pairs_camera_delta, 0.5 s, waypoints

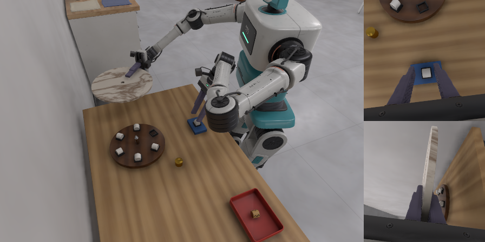R -257 -213 1082, -33 66 -68, 0 72 70, 10. L 66 -25 975, -37 76 54, -38 -65 66, 44. Base. Camera 746, 0 -71 -71

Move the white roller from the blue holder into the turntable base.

R: position x=+2 y=-4 z=-5 rotation rx=-2.3 ry=-0.7 rz=+0.6 grip=-5 | L: position x=+0 y=-5 z=+4 rotation rx=+0.4 ry=+0.8 rz=+0.8 | base forward=+0 left=+0 turn_left=+0.0
